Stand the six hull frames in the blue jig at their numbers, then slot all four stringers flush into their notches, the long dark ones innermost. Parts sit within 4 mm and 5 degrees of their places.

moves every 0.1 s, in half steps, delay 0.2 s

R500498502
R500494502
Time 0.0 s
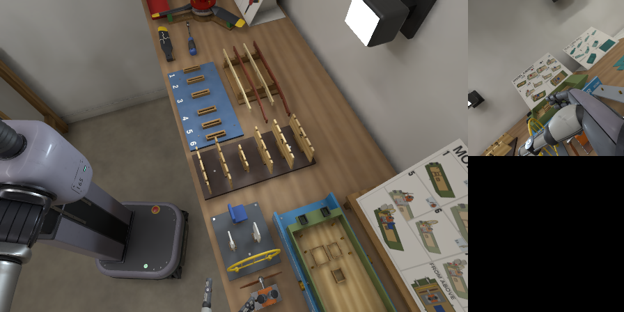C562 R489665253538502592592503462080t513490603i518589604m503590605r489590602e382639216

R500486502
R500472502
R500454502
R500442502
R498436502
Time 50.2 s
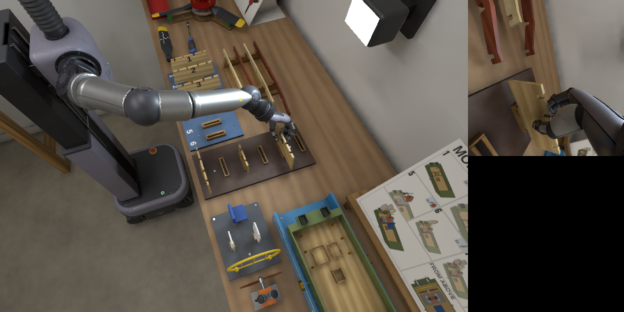C562 R529695371513589457593504536009t513530604i518551604m503552604r490555602e440625350

Rt502510497i500494498m500494497
Rt501512496m500494497
Rt501513495i499494498
hold
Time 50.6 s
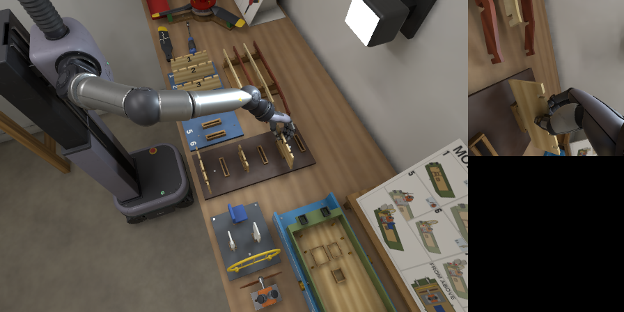C562 R529695371513589457593504536001t514534604i519549604m503548603r490555602e440625350

hold
R498492500m501494497
R498484500
R498468502
R498450502
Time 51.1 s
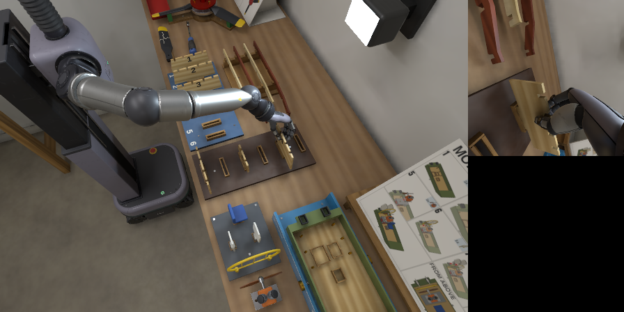C562 R529694370513589457593504536001t514535604i518549604m503548603r490555602e439625350

R496424504
R492408503500498500500e481476484
R483402509500492500500
R473410514500484500500
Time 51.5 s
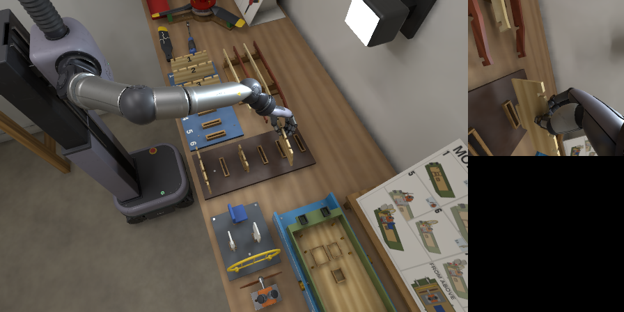C562 R529683371513589457593504536001t515535604i518549604m504547602r490555602e437621349

R460430521500474500500
R448452528500464500500
R439472533498458502500
R435484535498456502500
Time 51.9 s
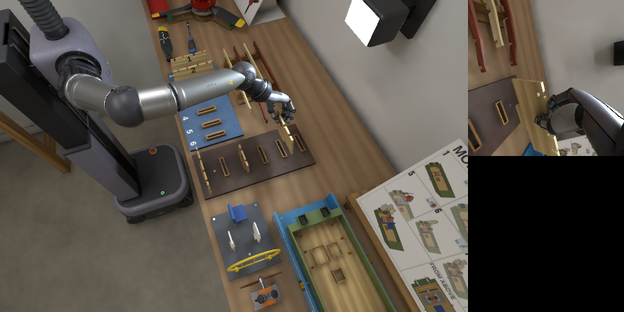C562 R523671374519589459587504548001t515535604i518549604m504547602r490555602e431618343

R433492537498454502500
R431496536500454502500
R431498536500454502500
R431498536500454502500
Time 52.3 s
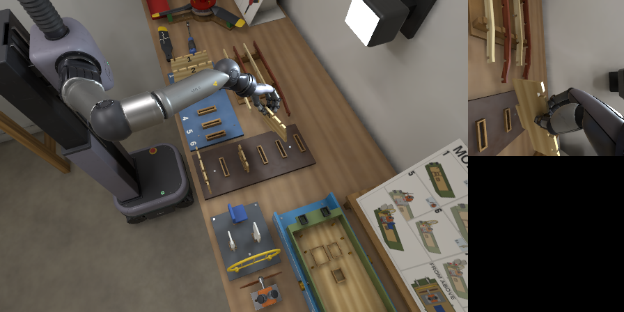C562 R513669380528589464571505570001t515535604i518549604m504547602r490555602e425621335

R433500537498454502500
R433498537498454500500
R433498537500454500500
R433498537500454502500
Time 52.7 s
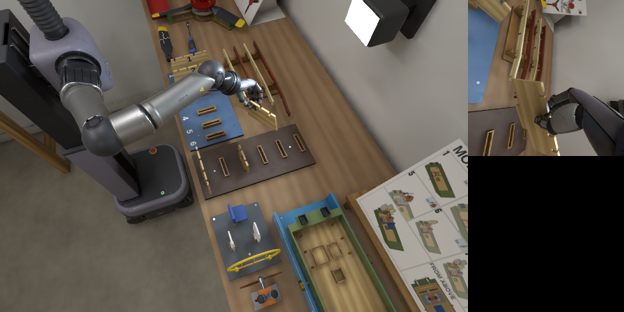C562 R501669386537589473550506587001t515535604i518549604m504547602r490555602e419626329

R433498535500454502500
R435500535498454502500
R435500535498454502500
R435502535498454502500
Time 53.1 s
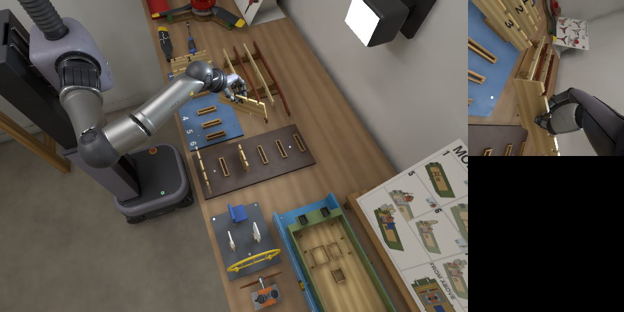C562 R490669392542589483524507597001t515535604i518549604m504547602r490555602e416632325

R433508537500454502500
R433516537500454502500
R433528537500454502500
R433536537498454502500
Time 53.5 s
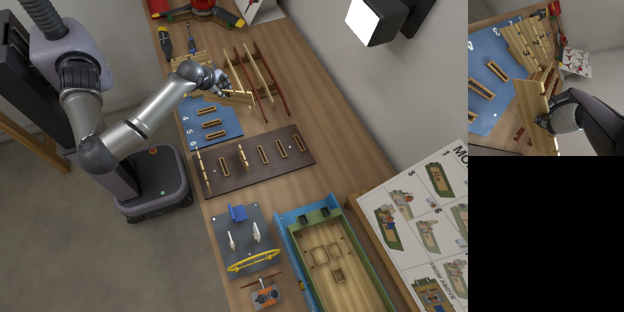C562 R479670398545589495497508600001t515535604i518549604m504547602r490555602e414636323

R431544536498458502500
R431548536498462502500
R437550535500470502500
R445548532500478500500
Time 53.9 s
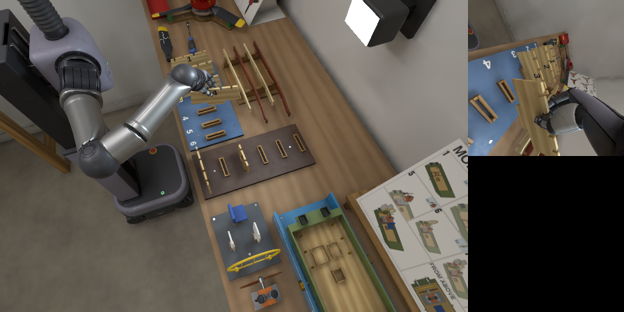C562 R468677405544590505472509596001t515535604i518549604m504547602r490555602e413639322

R460544523500488500500
R475534516500494500500
R487524509
R494516505
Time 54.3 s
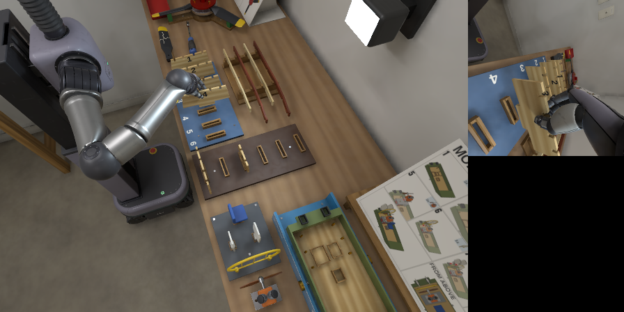C562 R460685409544590509462509592001t515535604i518549604m504547602r490555602e413640322

hold
hold
hold
hold
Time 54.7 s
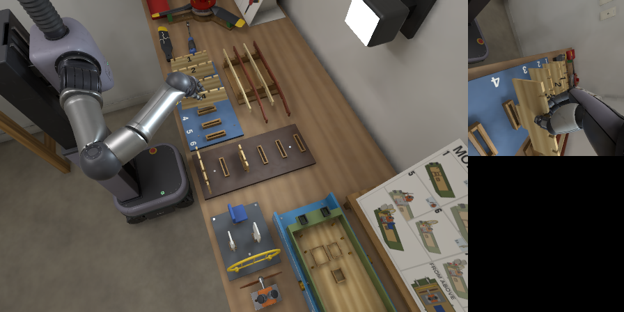C562 R459687409543590510462508592001t515535604i518549604m504547602r490555602e413640322

hold
R500502500500498500500
R500504500498494502500
R502510500496490502500
R502514502494488502500
R500518502496490502500
R500516502496494502500
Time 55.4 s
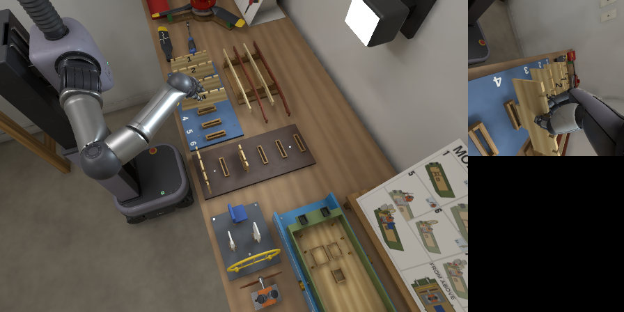C562 R459688409542590510459509591001t515535604i518549604m504547602r490555602e415638323

R500516500
R500516500
R500518502
R500520502
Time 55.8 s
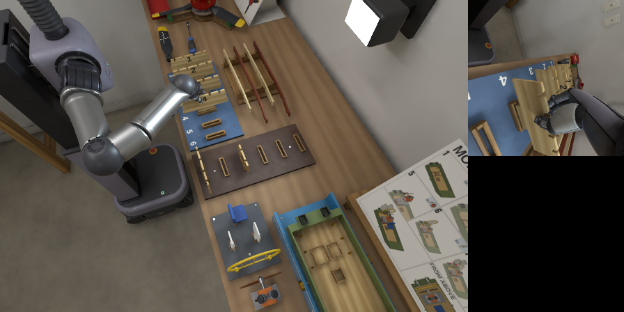C562 R460691409541591509455511589001t515535604i518549604m504547602r490555602e416637324

R498518502
R498512502
R498506502
hold
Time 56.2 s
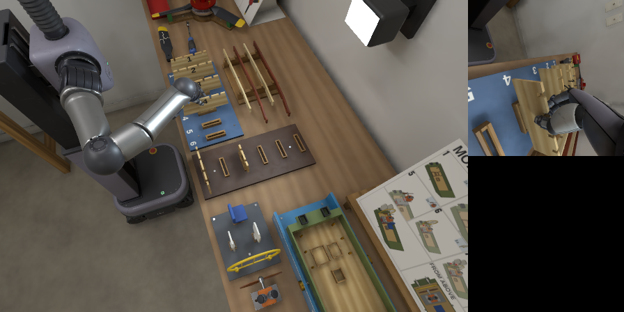C562 R460695409541591509455511589001t515535604i518549604m504547602r490555602e416637324

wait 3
R500502502
hold
hold
Rt501509496i500495498m500496498
Rt500503499i500498499m500499499
R500494502t500499500i500501500m500501500r500501500
R500484500500500500500t500498500i500502500m500502500r500503500
R500468496500502500500t500497500i500504500m500503500r500504500
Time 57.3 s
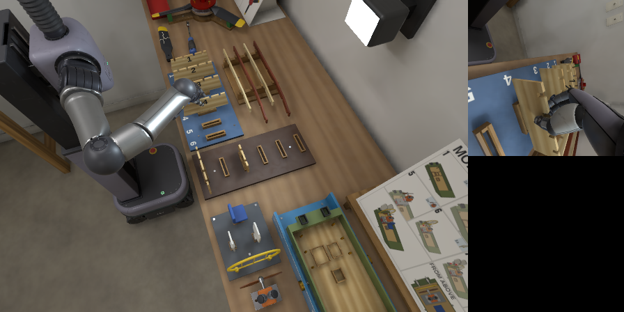C562 R460695409541591510455511589003t514533604i518550604m503548602r490555602e416637324

R501456492500506500500t500496500i500504500m500504500r500505500
R503450482502516500500t499491500i500506501m500506502r500502500
R506450470502524500500i500504501r500499500
R512458457502534500500t499494500i500501501m500504502r500497500
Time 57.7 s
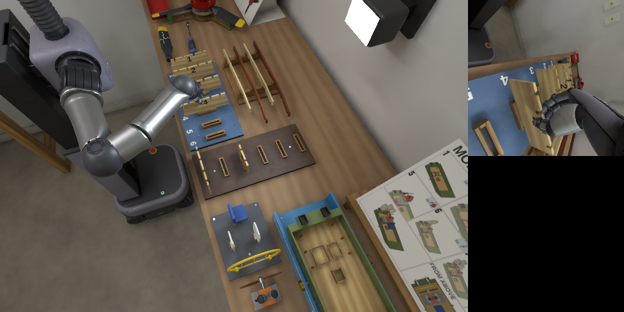C562 R460689408541591508458511590012t514528604i518555604m503552603r490560602e414639323

R514468447502540500500i500500501
R515478443502544500500e453572486
R513484441502546502500t499499500
R513490441502548502500
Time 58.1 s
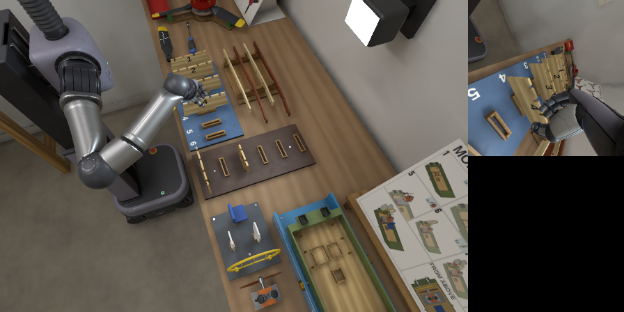C562 R462683399542591501479509597021t513523604i518557605m503556605r490557602e406651319

R513494441502548500500
R511498443502548500500m500501501
R509500443502546500500
R507500442502546502500
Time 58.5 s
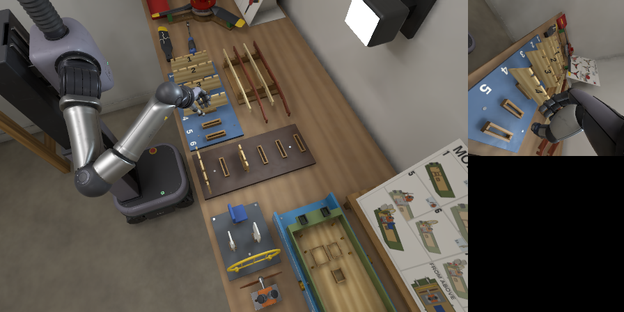C562 R464681388541591491507507600021t513522604i518556605m503556605r490557602e399661319

R507500442502546502500
R505498444502546500500
R504498446502546500500
R502498446502546500500
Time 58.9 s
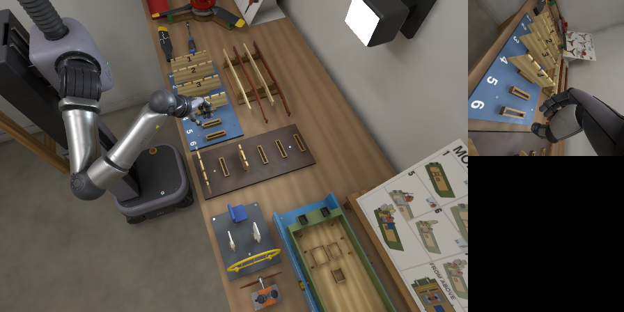C562 R465682378536592482534505594022t513522604i518556605m503557606r490557602e392667319

R500498446502548502500
R498500446502548502500e473522506
R496500448502546500500e475524508
R496500448502546500500e477522508
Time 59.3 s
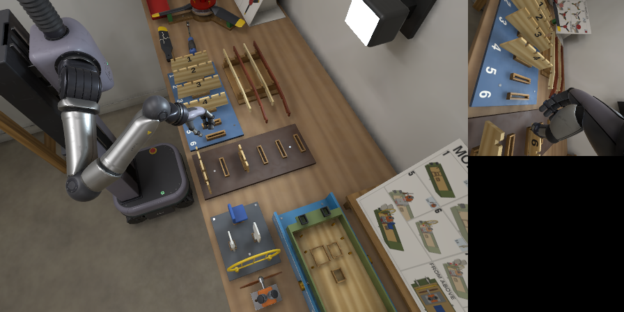C562 R465682368529592474558504581022t513522604i518556605m503557606r490557602e387671320

R494502447502546500500e477518508
R494506447502546502500e477514506
R494508447502546502500e478512504
R494510451502544502500e480512504
